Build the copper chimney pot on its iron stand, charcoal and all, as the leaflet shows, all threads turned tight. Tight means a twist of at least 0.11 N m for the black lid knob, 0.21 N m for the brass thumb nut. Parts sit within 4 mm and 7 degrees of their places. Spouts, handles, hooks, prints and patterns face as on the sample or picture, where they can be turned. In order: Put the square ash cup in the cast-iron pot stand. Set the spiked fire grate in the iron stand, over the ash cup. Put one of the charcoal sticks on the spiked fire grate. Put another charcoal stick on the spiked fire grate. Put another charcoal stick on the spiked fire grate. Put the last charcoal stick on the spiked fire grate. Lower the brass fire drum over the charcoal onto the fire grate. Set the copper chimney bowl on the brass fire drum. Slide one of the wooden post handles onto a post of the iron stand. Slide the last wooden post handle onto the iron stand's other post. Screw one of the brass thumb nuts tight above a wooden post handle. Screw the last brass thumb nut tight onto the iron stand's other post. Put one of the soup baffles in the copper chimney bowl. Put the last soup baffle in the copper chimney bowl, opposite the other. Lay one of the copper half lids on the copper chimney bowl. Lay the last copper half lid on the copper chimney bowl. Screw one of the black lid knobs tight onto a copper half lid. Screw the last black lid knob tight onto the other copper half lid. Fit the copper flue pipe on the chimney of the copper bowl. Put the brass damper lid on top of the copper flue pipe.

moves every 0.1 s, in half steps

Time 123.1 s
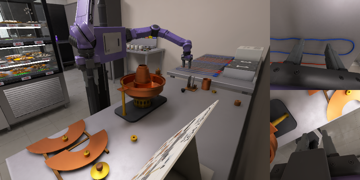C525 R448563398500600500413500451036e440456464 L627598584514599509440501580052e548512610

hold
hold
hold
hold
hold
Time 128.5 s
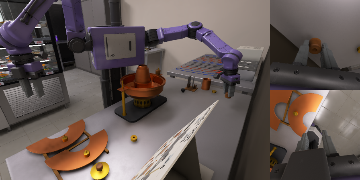C525 R400563372500600500400500506036e429456431 L633595431519598500496500600031e600509505

L364448481
L364446481
L364446481
L364448481
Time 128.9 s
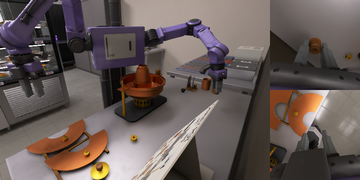C525 R400563372500600500400500506036e429456431 L612587428519598500496500600031e599504507

L362448481
L362448481
L362446479
L364448479
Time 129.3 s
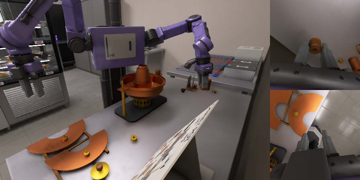C525 R400563372500600500400500506036e429456431 L590578425519598500496500600031e598498503

L364448479
L364448481
L362448481
L362448481e466464435
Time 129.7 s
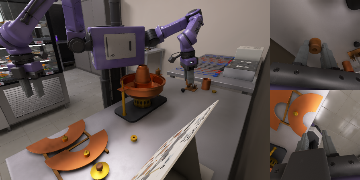C525 R400563372500600500400500506036e429456431 L568570422519598501496500600031e593491494

L362450479
L362452479
L360458480
L358462480
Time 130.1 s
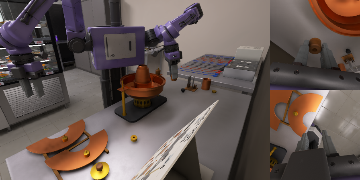C525 R400563372500600500400500506036e429456431 L546562419519598501496500600031e586485482

L356466480
L354468478
L354468478
L354468480
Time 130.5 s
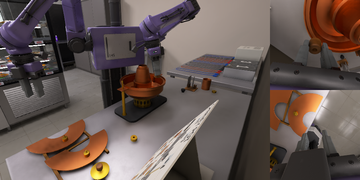C525 R400563372500600500400500506036e429456431 L523556416519598501496500600031e574481469

L354468480
L354468480
L356470480
L360470480
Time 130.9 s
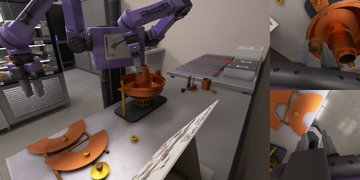C525 R400563372500600500400500506036e429456431 L500551412519598501496500600031e558478458

L378476484
L405480488
L441488493
L472494496
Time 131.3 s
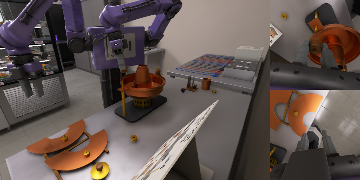C525 R400563372500600500400500506036e429456431 L484547410519598501496500600031e544478452

hold
hold
hold
hold
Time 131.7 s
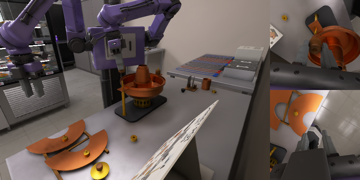C525 R400563372500600500400500506036e429456431 L483547410518598501496500600031e544478452

L500518500
L500536500
L500550500
L500552500
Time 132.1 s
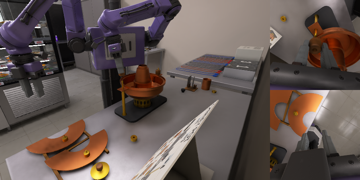C525 R400563372500600500400500506036e429456431 L483553410518598501496500600031e544480450

L500546500
L500536500
L500528500
L500526500
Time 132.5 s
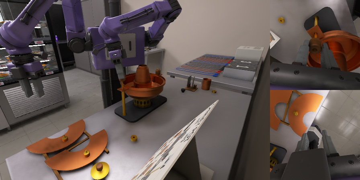C525 R400563372500600500400500506036e429456431 L482559410518598501496500600031e544483448

L500532502
L500540502
L500546500
L500546500
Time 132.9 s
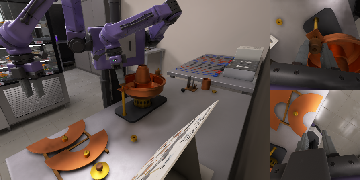C525 R400563372500600500400500506036e429456431 L483565410518598501496500600031e544486447

L500538500
L500528500
L500516500
hold
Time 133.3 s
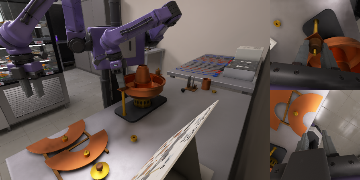C525 R400563372500600500400500506036e429456431 L482570410518598501496500600031e544489445

hold
L500502500500500500511
hold
hold
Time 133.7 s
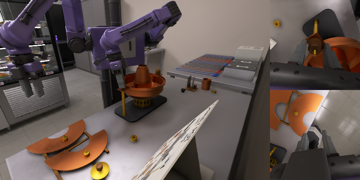C525 R400563372500600500400500506036e429456431 L482570410518598501496500600042e544489445

hold
L500494502
L500474502
L506448501500498500500
L526428504498488502500
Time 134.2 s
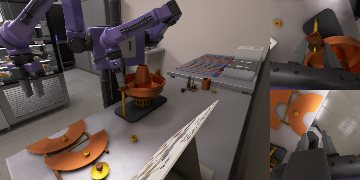C525 R400563372500600500400500506036e429456431 L483567410518598501496500600042e544487446

L553422510496478502500
L582442515494466502500
L602466518492458503500
L612486519492454503500
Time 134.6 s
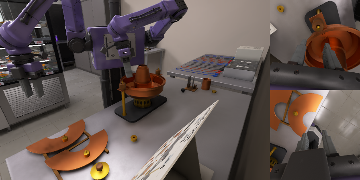C525 R400563372500600500400500506036e429456431 L493556412516599500481503598042e554482453

L614496519492452503508
L614500519494452502500
L614502521494452502500e584502569
L616510520494452502500e580506572
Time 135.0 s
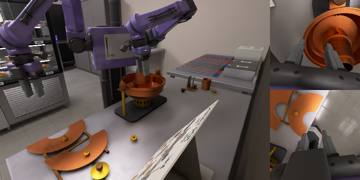C525 R400563372500600500400500506036e429456431 L512556415514599500455506589050e570482463

L616518520494450502500
L616528520494450504500
L614532519494450504500
L614536519494452502500
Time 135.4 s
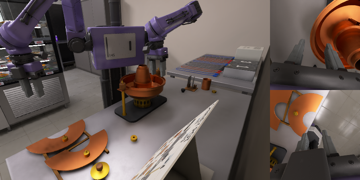C525 R400563372500600500400500506036e429456431 L531560418511599500432507573050e582485475

L614536519494452502500
L614536521494452502500
L614536521496452502500
L614536521496452502500
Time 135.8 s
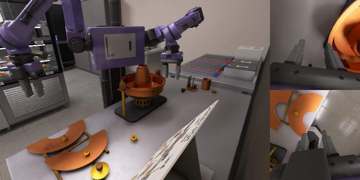C525 R400563372500600500400500506036e429456431 L549565421509600500415508552050e592491487

L614536519496452502500
L616534518496452502500
L614534519496452502500
L616534520496450502500
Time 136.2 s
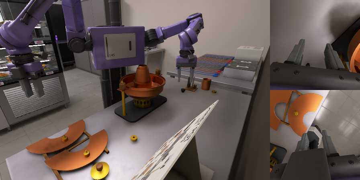C525 R400563372500600500400500506036e429456431 L568571423507600500404506527050e597498498

L614536521496450504500
L616536520498450504500
L614536519498452504500
L614536519498452502500
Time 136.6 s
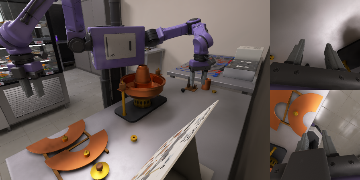C525 R400563372500600500400500506036e429456431 L586577426504600500400504499050e599504507

L614536519498452502500
L614536519498452502500
L614534521498452502500
L614534521498452502500
